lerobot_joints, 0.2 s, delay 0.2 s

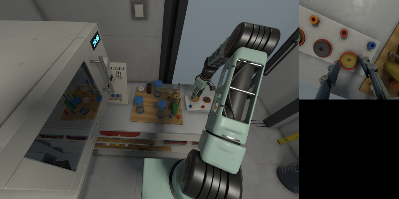R joints 21 54 5 85 -6 41 -52, 570 -169 69, 0 0 -100, -63 78 0, 57. Torso joints 392. Base. Camera -6 139 760, 61 3 -79, 5 -100 0
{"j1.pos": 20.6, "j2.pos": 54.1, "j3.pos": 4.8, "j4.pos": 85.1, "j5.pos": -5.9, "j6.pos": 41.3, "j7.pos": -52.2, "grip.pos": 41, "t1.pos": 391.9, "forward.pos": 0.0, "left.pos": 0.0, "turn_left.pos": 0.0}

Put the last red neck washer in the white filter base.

{"j1.pos": 20.6, "j2.pos": 55.8, "j3.pos": 4.7, "j4.pos": 84.8, "j5.pos": -6.1, "j6.pos": 39.9, "j7.pos": -52.2, "grip.pos": 38, "t1.pos": 391.9, "forward.pos": -0.2, "left.pos": 0.1, "turn_left.pos": 0.0}
